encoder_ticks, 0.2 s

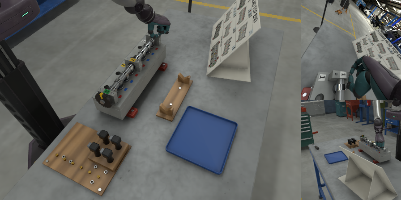R joints -10 71 35 80 -43 6 -8, 535 400 1002, 1 3 -100, 42 91 3, 0, tips 16 36 106, 19 57 109, 7 44 63, -10 41 57, -21 41 52. Torso joints 923. Base. Camera 909 -358 1568, -33 56 -76, 89 45 -5
1930,2855,2450,2959,1559,2120,1954,0,16,36,106,19,57,109,7,44,63,-10,41,57,-21,41,52,923,0,0,2048

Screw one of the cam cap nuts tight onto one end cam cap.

1924,2852,2441,2961,1561,2116,1960,1,17,33,106,18,59,109,7,44,66,-10,40,58,-21,40,53,923,0,0,2048
